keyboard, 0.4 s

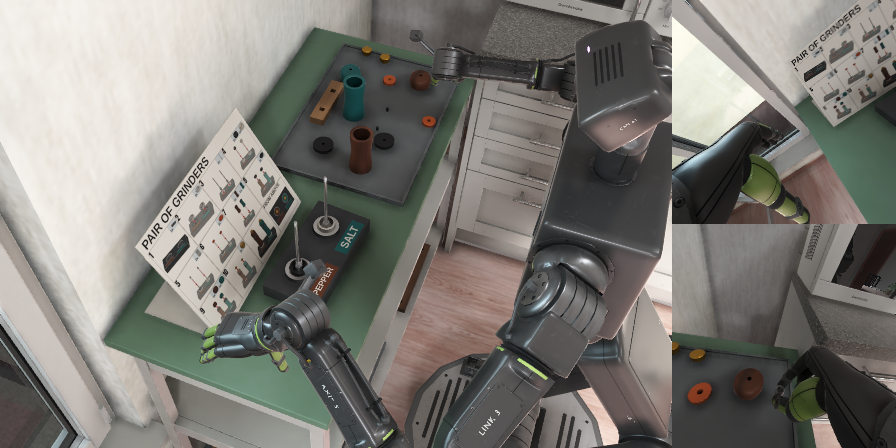R 258 1232 1444, -24 92 30, 66 -7 75, 2, tips 15 34 124, 16 58 126, 7 44 66, -10 41 58, -21 40 53. L -141 1060 571, 0 100 0, 93 0 -36, 96, tips 15 12 123, 21 -106 124, 4 -106 125, -13 -107 122, -28 -104 102. Base. Camera 2085, 0 78 62, 100 0 0

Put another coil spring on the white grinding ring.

R> a33 r20 s51 q16 x2
